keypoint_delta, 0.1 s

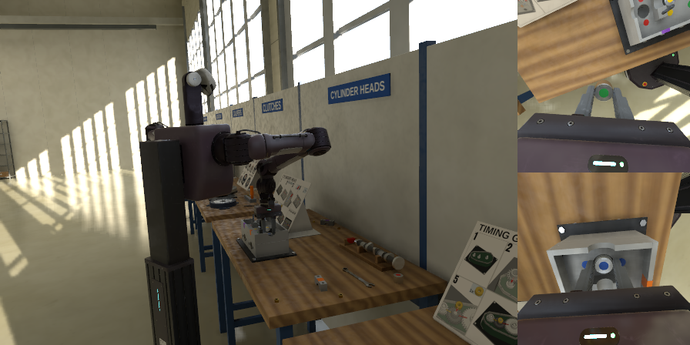R 16 479 1570, 0 100 0, -96 0 -27, 31. L -200 316 1884, 12 99 -2, -19 0 -98, 31. Base. Camera 579, -1 13 99, 100 6 0

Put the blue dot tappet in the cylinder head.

R500500500512501503487501496 L500500500502500509498500492 B500500500
